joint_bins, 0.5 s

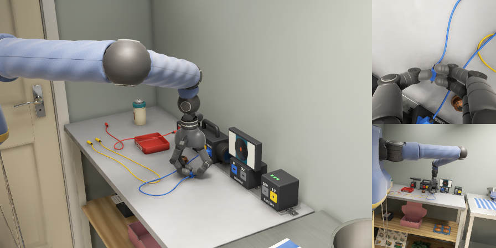R joints 105 69 -123 106 -70 -1 7, 650 -556 20, 0 -1 -100, -47 88 -1, 4, tips 0 -15 158, 15 10 159, -15 12 160. Torso joints 764. Camera -309 -1786 835, 56 74 -37, 79 -62 -3

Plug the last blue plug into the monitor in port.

128 104 111 169 103 33 198 1 128 128 128 128 128 128 128 128 128 128
